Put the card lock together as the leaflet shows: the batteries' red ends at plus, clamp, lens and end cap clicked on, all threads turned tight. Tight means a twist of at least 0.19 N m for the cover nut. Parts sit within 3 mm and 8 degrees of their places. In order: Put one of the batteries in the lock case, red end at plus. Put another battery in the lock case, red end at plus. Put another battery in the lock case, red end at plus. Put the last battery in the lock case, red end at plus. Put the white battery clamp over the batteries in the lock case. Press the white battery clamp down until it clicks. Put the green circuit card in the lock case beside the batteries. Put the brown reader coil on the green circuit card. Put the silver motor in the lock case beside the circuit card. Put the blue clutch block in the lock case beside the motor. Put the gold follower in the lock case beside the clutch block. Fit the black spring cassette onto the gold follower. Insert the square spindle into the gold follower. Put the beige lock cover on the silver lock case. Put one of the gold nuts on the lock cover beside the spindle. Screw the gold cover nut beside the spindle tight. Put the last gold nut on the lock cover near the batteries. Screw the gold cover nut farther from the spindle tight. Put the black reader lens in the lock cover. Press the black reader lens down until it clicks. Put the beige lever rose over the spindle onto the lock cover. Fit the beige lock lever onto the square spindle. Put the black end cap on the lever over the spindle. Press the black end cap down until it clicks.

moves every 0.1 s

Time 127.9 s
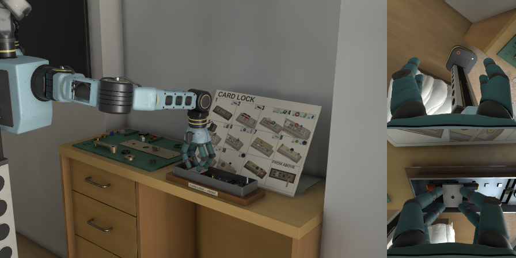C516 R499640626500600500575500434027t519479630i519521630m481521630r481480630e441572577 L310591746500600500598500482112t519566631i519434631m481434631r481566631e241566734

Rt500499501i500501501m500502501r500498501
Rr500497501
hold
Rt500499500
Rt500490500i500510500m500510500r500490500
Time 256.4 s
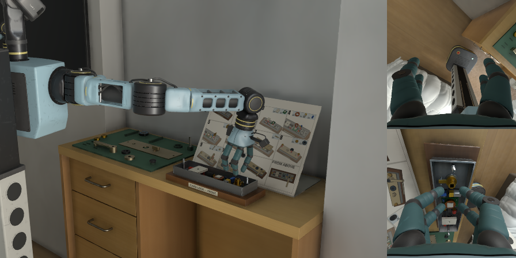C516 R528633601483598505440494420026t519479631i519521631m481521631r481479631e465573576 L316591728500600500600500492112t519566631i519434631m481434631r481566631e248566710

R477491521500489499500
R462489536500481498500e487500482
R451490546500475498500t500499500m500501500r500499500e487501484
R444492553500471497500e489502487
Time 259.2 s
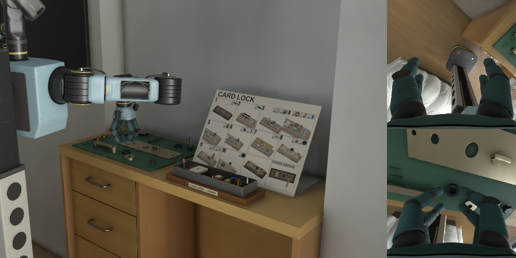C516 R430640696500600500589500455028t519478631i519522631m481522631r481478631e474579634 L316591728500600500600500492112t519566631i519434631m481434631r481566631e248566709

hold
hold
R500500499
hold
R501501498
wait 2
R500500499
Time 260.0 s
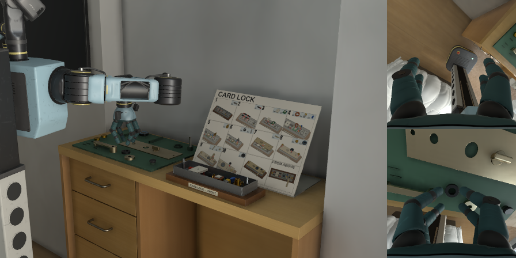C516 R430640696500600500589500455028t519478631i519522631m481522631r481478631e474579633 L316591728500600500600500492112t519566631i519434631m481434631r481566631e248566710

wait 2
R500508498e499499502
R500516498
R500521498
R500521498
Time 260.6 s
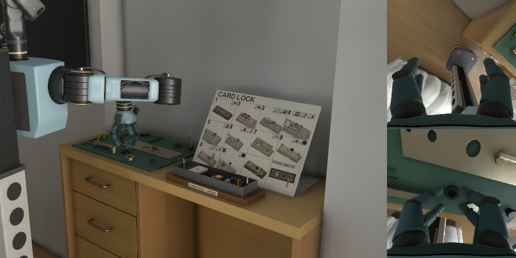C516 R430644696500600500589500455028t519478631i519522631m481522631r481478631e474579634 L316591728500600500600500492112t519566631i519434631m481434631r481566631e248566709

R500517498
R500513498
R500509499
hold
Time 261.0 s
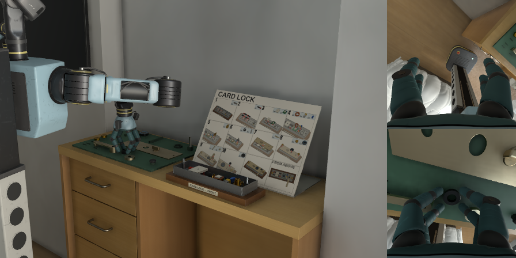C516 R430649695500600500589500455028t519478631i519522631m481522631r481478631e474581634 L316591728500600500600500492112t519566631i519434631m481434631r481566631e248566709

R500502499
R500501499
Rt500505500i500494500m500493500r500506500
Rt500503500i500498499m500497499r500502499
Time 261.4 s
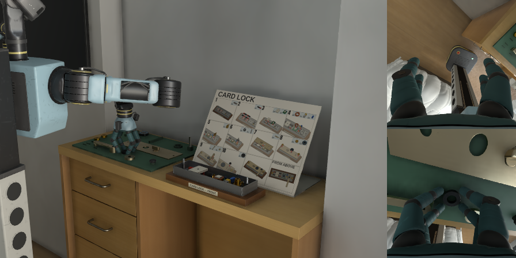C516 R430650695500600500589500455025t519480631i519521631m481521632r481480631e474582634 L316591728500600500600500492112t519566631i519434631m481434631r481566631e248566709

Ri500495499m500494499r500505499
Rt500502499i500495498m500493498r500504499
Ri500495499
hold
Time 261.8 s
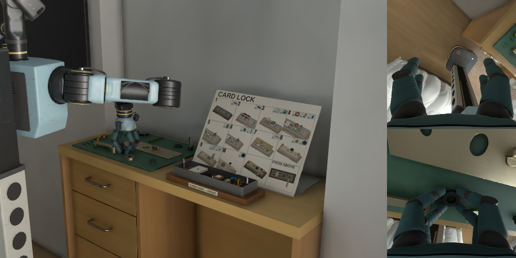C516 R430650695500600500589500455018t519482630i519516630m481515630r481484630e474582634 L316591728500600500600500492112t519566631i519434631m481434631r481566631e248566709

Rt500501500r500502500
hold
Rt500501500
hold
hold
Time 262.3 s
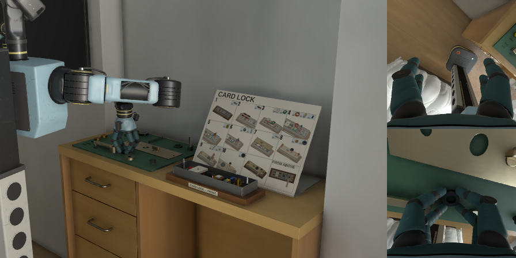C516 R430650695500600500589500455016t519483630i519515630m481515630r481484630e474582634 L316591728500600500600500492112t519566631i519434631m481434631r481566631e248566709

R500497499
R500494499
R500491499
R500488499
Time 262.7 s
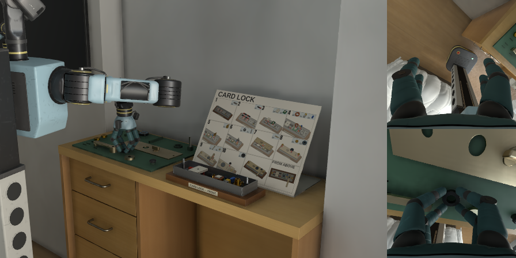C516 R430648695500600500589500455016t519483630i519515630m481515630r481484630e474581634 L316591728500600500600500492112t519566631i519434631m481434631r481566631e248566709

R500486499
R500485499
R500487499
R500491499
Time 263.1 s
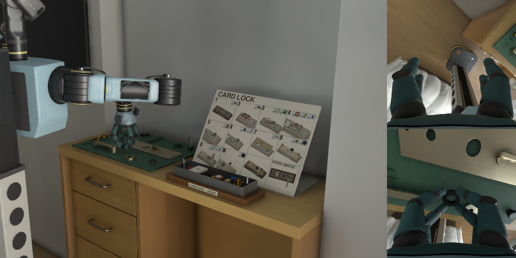C516 R430644695500600500589500455016t519483630i519515630m481515630r481484630e474580633 L316591728500600500600500492112t519566631i519434631m481434631r481566631e248566709

hold
R500497499
hold
hold
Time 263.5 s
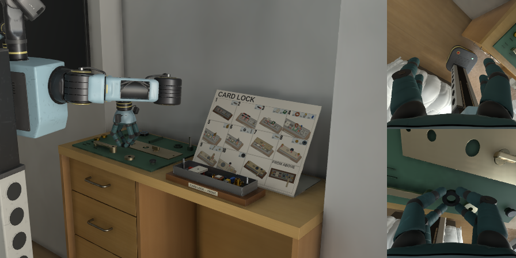C516 R430643695500600500589500455016t519483630i519515630m481515630r481484630e474579633 L316591728500600500600500492112t519566631i519434631m481434631r481566631e248566709

hold
R508491491500505499500
R518482481500510500500
R533477466501518500500
R545478454501524500500
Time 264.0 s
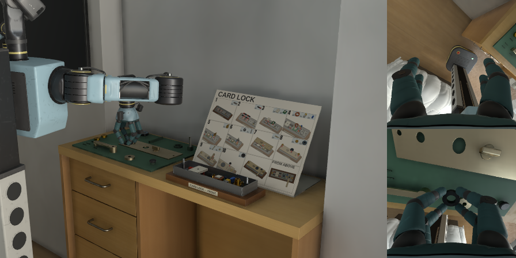C516 R435638691500600500585500447016t519483630i519515630m481515630r481484630e476577626 L316591728500600500600500492112t519566631i519434631m481434631r481566631e248566709

R554482446500528500500
R558485442500530500500
R559489441500531500500
R559491440500532500500
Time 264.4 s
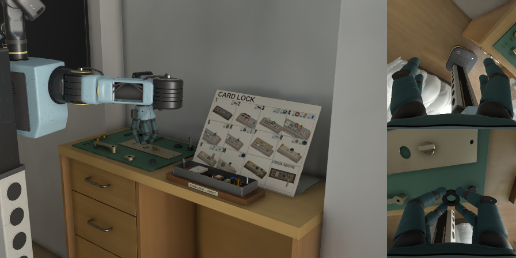C516 R453633673500600502563501423016t519483630i519515630m481515630r481484630e475574599 L316591728500600500600500492112t519566631i519434631m481434631r481566631e248566709

R559493440499532500500
R559494440499532500500e470495437
R559495440499532500500e468497446
R559496439500532500500e468500454
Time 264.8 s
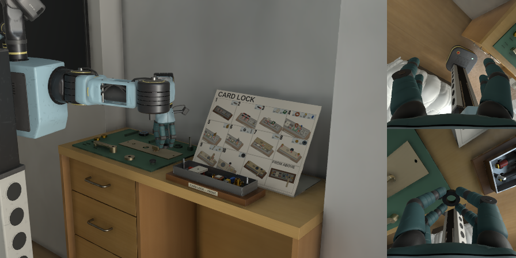C516 R472631655500600502532502405016t519483630i519515630m481515630r481484630e466572577 L316591728500600500600500492112t519566631i519434631m481434631r481566631e248566710

R559497439500532499500e470501462
R559498439500532499500
R559499439500532499500
R559500439500532499500
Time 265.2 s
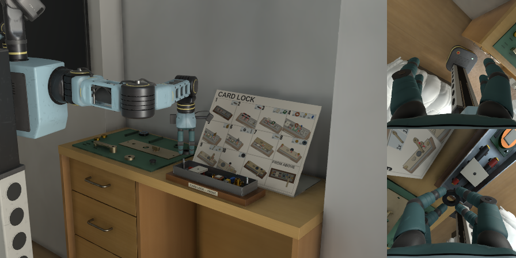C516 R492630636500600503497503400016t519483630i519515630m481515630r481484630e457572566 L316591728500600500600500492112t519566631i519434631m481434631r481566631e248566710

R559500440500532499500e489501489
R559501440500532499500
R559503440500532499500
R558504440500531499500
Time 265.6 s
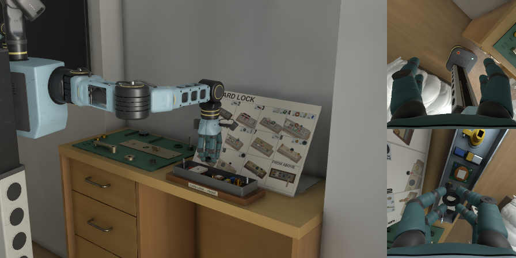C516 R511631617501600503462503408016t519483630i519515630m481515630r481484630e454572564 L316591728500600500600500492112t519566631i519434631m481434631r481566631e248566710

R552506446499528499500
R544507454499524498500e510503508
R531508467499517498500
R520507478499511498500
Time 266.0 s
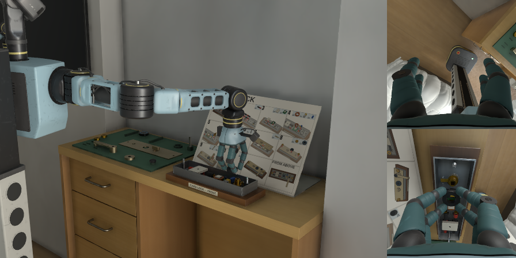C516 R527633601502600503438503422016t519483630i519515630m481515630r481484630e457573567 L316591728500600500600500492112t519566631i519434631m481434631r481566631e248566710

R510507489499506499500
R504506495
R501505498
hold
